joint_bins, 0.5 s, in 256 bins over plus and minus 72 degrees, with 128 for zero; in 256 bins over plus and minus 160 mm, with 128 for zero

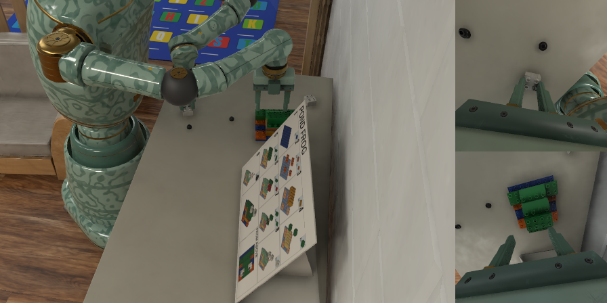R joints 101 4 -85 64 -133 113 95, 599 -1 863, 1 0 -100, 95 30 1, 68. L joints 99 13 -106 127 104 -96 85, 321 20 771, 0 0 -100, -86 -51 0, 25. Torso joints 201. Base. Camera 838 -1076 1790, -23 66 -71, 94 33 0

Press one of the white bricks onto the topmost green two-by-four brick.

122 167 133 190 124 136 146 157 141 133 140 120 150 123 108 1 127 128 128 128
